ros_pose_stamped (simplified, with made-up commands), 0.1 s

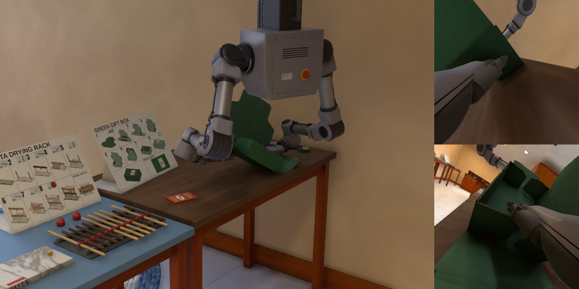R 269 -143 807, -17 51 -85, -2 86 52, 29, tips 52 105 74, 30 143 97, 5 154 102, -20 145 97, -44 119 89. L 212 157 865, 9 -42 -90, -18 88 -43, 30, tips 56 -104 74, 30 -143 97, 5 -156 99, -20 -145 97, -44 -122 85. Base. Camera -1865 1445 1707, 82 -50 -28, -53 -85 0
right_pose: {position: {x: 0.2687, y: -0.1434, z: 0.8068}, orientation: {x: 0.034, y: -0.960, z: -0.266, w: 0.079}}
right_gripper: {position: 0.0285}
right_thumb: {thumb_x: 0.0517, thumb_y: 0.1049, thumb_z: 0.0737}
right_index: {index_x: 0.0303, index_y: 0.1432, index_z: 0.0969}
right_middle: {middle_x: 0.0050, middle_y: 0.1536, middle_z: 0.1020}
right_ring: {ring_x: -0.0201, ring_y: 0.1449, ring_z: 0.0973}
right_little: {little_x: -0.0436, little_y: 0.1191, little_z: 0.0890}
left_pose: {position: {x: 0.2116, y: 0.1567, z: 0.8652}, orientation: {x: -0.100, y: 0.970, z: -0.220, w: 0.026}}
left_gripper: {position: 0.0304}
left_thumb: {thumb_x: 0.0559, thumb_y: -0.1040, thumb_z: 0.0740}
left_index: {index_x: 0.0303, index_y: -0.1429, index_z: 0.0973}
left_middle: {middle_x: 0.0050, middle_y: -0.1560, middle_z: 0.0990}
left_ring: {ring_x: -0.0201, ring_y: -0.1448, ring_z: 0.0973}
left_little: {little_x: -0.0443, little_y: -0.1220, little_z: 0.0848}
base: {forward: 0.0000, left: 0.0000, turn_left: 0.000}

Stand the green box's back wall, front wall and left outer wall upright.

right_pose: {position: {x: 0.2662, y: -0.1419, z: 0.8027}, orientation: {x: 0.034, y: -0.960, z: -0.264, w: 0.082}}
right_gripper: {position: 0.0289}
right_thumb: {thumb_x: 0.0517, thumb_y: 0.1048, thumb_z: 0.0748}
right_index: {index_x: 0.0302, index_y: 0.1433, index_z: 0.0968}
right_middle: {middle_x: 0.0050, middle_y: 0.1529, middle_z: 0.1023}
right_ring: {ring_x: -0.0199, ring_y: 0.1449, ring_z: 0.0973}
right_little: {little_x: -0.0446, little_y: 0.1221, little_z: 0.0850}
left_pose: {position: {x: 0.2165, y: 0.1265, z: 0.8432}, orientation: {x: -0.101, y: 0.969, z: -0.224, w: 0.023}}
left_gripper: {position: 0.0291}
left_index: {index_x: 0.0306, index_y: -0.1430, index_z: 0.0972}
left_middle: {middle_x: 0.0050, middle_y: -0.1540, middle_z: 0.1000}
left_ring: {ring_x: -0.0204, ring_y: -0.1450, ring_z: 0.0971}
left_little: {little_x: -0.0443, little_y: -0.1218, little_z: 0.0849}
base: {forward: 0.0000, left: -0.0001, turn_left: 0.000}
